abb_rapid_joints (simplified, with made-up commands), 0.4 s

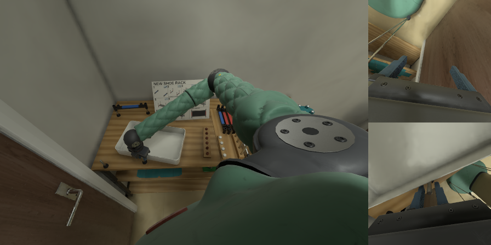R joints 66 38 -105 113 59 -71 -36, 573 -93 864, 0 0 -100, -88 -47 0, 26. L joints -57 34 -15 122 -18 -34 37, 155 299 696, 49 -6 -87, 21 98 5, 110. Torso joints 897. Base. Head -38 50. Camera 116 -47 1652, 50 -40 -77, -62 -79 0
T_ROB_R: MoveAbsJ [65.8,38.4,-105.3,112.5,59.0,-71.0,-36.1], v10, fine, tool0;
T_ROB_R: g_MoveTo 25.9;
T_ROB_L: MoveAbsJ [-56.8,33.8,-15.0,121.6,-18.1,-34.1,37.4], v10, fine, tool0;
T_ROB_L: g_MoveTo 110.0;
Set_torso [897.4];
Set_base [0.0,0.0,0.0];
Set_head [-38.2,49.8];

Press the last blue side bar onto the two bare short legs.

T_ROB_R: MoveAbsJ [68.9,40.5,-104.3,116.8,61.7,-73.5,-34.5], v150, fine, tool0;
T_ROB_R: g_MoveTo 65.9;
T_ROB_L: MoveAbsJ [-56.7,33.7,-15.0,121.5,-18.1,-34.0,37.4], v10, fine, tool0;
Set_torso [898.5];
Set_base [0.0,-0.1,0.0];
Set_head [-38.1,49.8];
